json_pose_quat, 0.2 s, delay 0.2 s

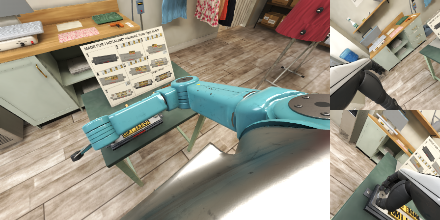R 440 -13 43, 0 0 -100, 99 -15 0, 21, tips 16 27 124, 25 63 126, 6 64 125. L 504 353 420, 0 0 -100, -100 0 0, 96, tips 15 12 123, 21 -106 124, 4 -106 125. Base. Head -38 52. Camera 119 -46 520, 49 -38 -79, -61 -79 0
{"right": {"position": [0.440, -0.013, 0.043], "rotation": [0.000, -0.757, -0.654, 0.001], "gripper": 0.021, "thumb": [0.016, 0.027, 0.124], "index": [0.025, 0.063, 0.126], "middle": [0.006, 0.064, 0.125]}, "left": {"position": [0.504, 0.353, 0.420], "rotation": [0.000, 0.707, -0.707, 0.000], "gripper": 0.096, "thumb": [0.015, 0.012, 0.123], "index": [0.021, -0.106, 0.124], "middle": [0.004, -0.106, 0.125]}, "base": [0.000, 0.000, 0.000], "head": [-0.660, 0.906]}

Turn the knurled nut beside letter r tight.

{"right": {"position": [0.439, -0.014, 0.043], "rotation": [0.001, -0.387, -0.922, 0.003], "gripper": 0.035, "thumb": [0.015, 0.022, 0.124], "index": [0.025, 0.072, 0.125], "middle": [0.006, 0.071, 0.125]}, "head": [-0.658, 0.905]}
